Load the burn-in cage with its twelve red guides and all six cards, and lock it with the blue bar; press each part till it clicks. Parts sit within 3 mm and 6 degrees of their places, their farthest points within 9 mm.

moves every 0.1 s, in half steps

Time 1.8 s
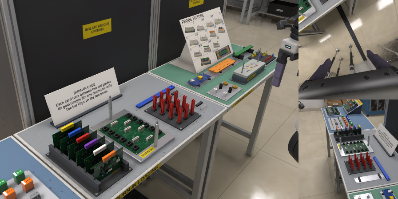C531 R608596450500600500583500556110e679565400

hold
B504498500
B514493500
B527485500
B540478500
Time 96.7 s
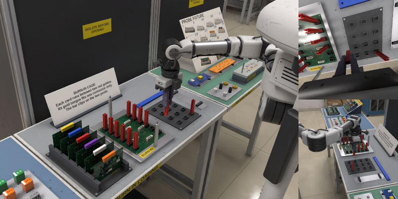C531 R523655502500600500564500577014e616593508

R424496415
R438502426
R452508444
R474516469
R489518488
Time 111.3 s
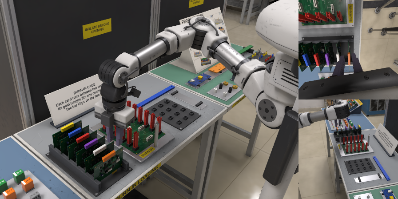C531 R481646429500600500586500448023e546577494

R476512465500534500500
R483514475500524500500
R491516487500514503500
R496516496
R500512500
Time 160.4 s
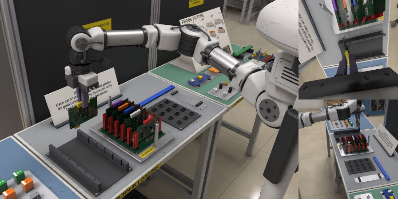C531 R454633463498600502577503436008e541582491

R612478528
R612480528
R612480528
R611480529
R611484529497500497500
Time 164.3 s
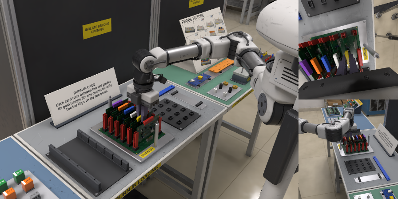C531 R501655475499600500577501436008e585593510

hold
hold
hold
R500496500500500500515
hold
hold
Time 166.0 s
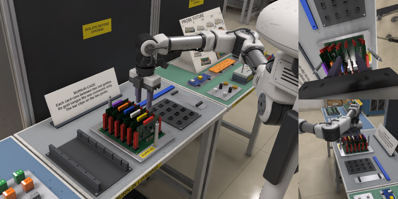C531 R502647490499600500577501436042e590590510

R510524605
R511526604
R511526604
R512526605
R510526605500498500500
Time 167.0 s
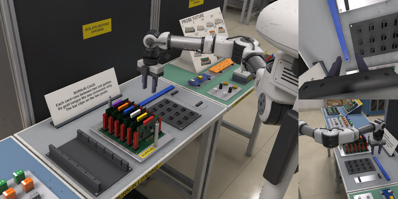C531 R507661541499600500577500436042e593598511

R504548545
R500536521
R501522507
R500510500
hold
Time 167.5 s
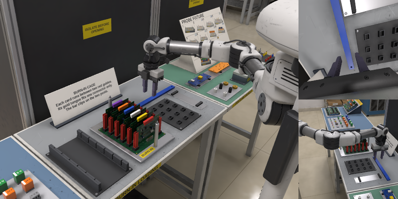C531 R507668545499600500577501436042e591602510

R499502499
hold
hold
R512506516
R527512535
R542524551
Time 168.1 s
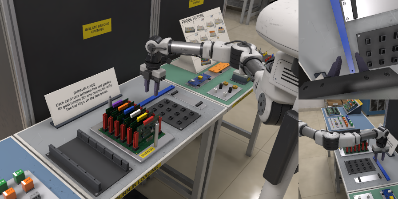C531 R510670550499600500577501436042e592603511

R543534553499500499500
R532540538
R513538518
R503524503
R500510500
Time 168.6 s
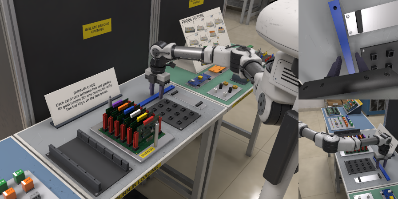C531 R515677556500600500577500436042e593607510

hold
R500500500500500500460
R500500500500500500460
R500500500500500500460
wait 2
R500498500500500500472
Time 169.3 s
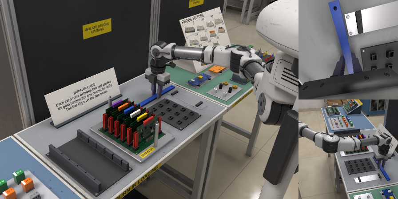C531 R515678556500600500577500436022e593607510

hold
hold
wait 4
R500490500
R500478500
R500460500
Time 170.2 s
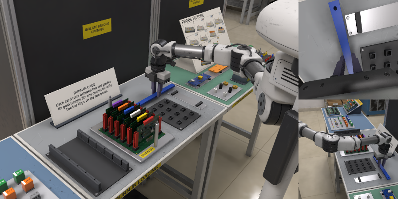C531 R515675556500600500577500436021e593606510

R500448500
R500436500
R499432499
R495434488500492500500
R491442476500484500500
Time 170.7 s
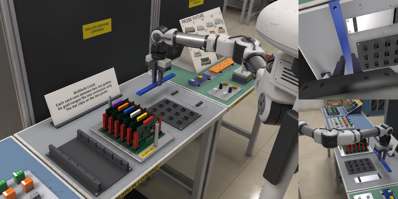C531 R515659555500600500579500439021e594598511

R486452458500472500500e508482500
R483460445500464500500
R479470435500460500500
R479478433500460500500
R478482431500460500500
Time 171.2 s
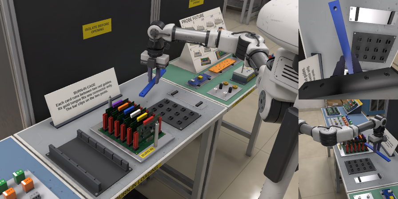C531 R510651540500600501594501467021e597594511

R478484431499458501500
R476484430499458501500
R478484431500460500500
R476484430500460500500
R478484431499460499500
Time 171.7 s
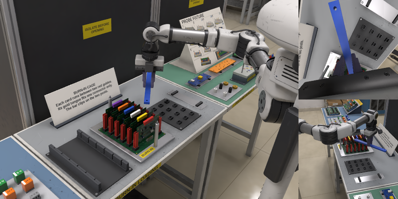C531 R505647523499600500600501502021e596592510

R478484431499460499500
R476484430500460500500
R475484431499458501500
R476484432499458501500
R478484431500460500500
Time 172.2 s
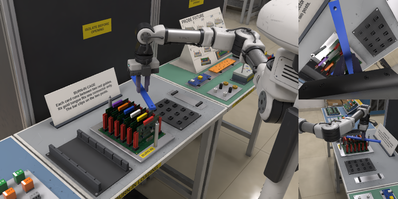C531 R499643505499600500593501537021e591590510

R478486428500460500500
R476486430500460500500
R478488431500460500500
R479492435500460500500
R480498440500460500500
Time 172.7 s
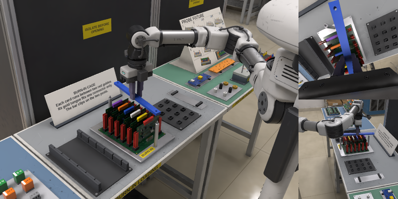C531 R494640488499600500575500566021e583589509

R484508455499466499500
R490516468500476500500
R495520486499488501500
R499520496
R500514500
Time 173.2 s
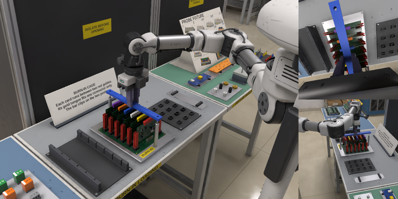C531 R492644483499600500564501577021e579591509

R500506500500500500500
R500502500
hold
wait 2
R500502500501500499500
R499506501
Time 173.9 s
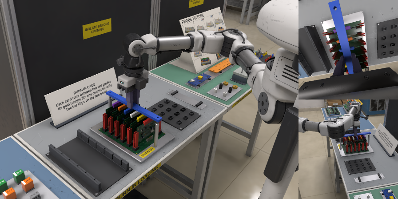C531 R492645482500600500564500577021e579591509

R499510501
R499514501
R500518500
R500520500
R500514500
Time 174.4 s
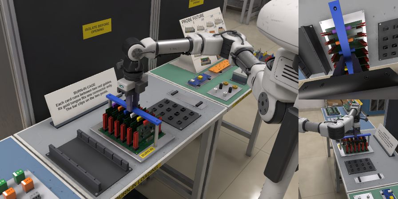C531 R492649483500600500564500577021e579593509

hold
hold
R500514500
R500524500
R500532500
R500538500
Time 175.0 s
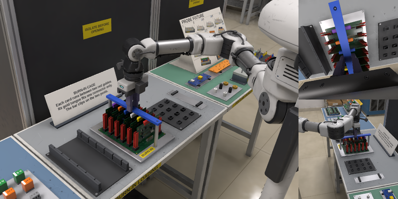C531 R492649483499600501564500577021e579593509

hold
hold
R500538500
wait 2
R500524500
R500512500
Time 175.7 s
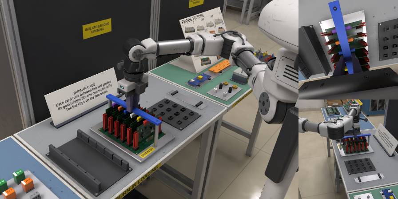C531 R492649483499600501564500577021e579593509

R500504500
R500496500
hold
R500494500
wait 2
R500494500499498499521
hold
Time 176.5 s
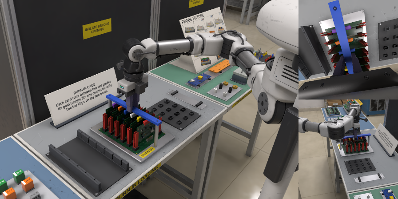C531 R492649483499600501564500577021e579593509

hold
hold
hold
R500502500499500499500
R500492500
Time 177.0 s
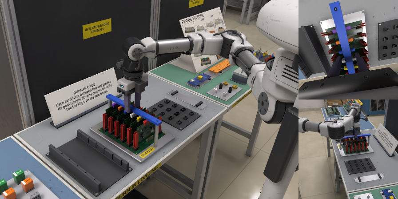C531 R492648483500600500564500577042e579592509

R500474500
R501446499
R503420497
R509406495500500500518
R516404488
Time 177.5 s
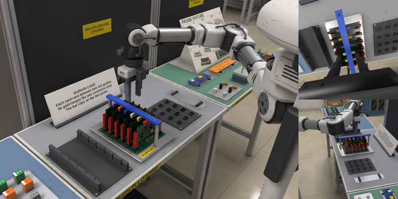C531 R492634482500600500564500577042e579585508

R519420485
R515444486
R510470493
R504488496
hold
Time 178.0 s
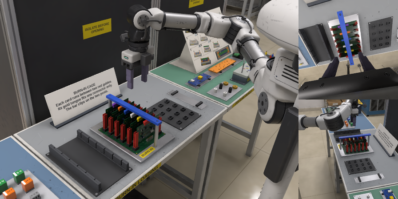C531 R496621480500600500564500577060e581578508

R500500500
hold
hold
hold
hold
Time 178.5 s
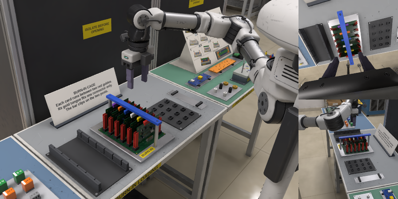C531 R496621480500600500564500577060e581578507

hold
hold
hold
hold
hold
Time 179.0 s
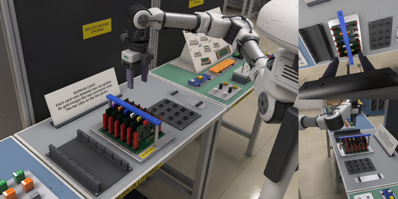C531 R496621480500600500564500577060e581578508

done
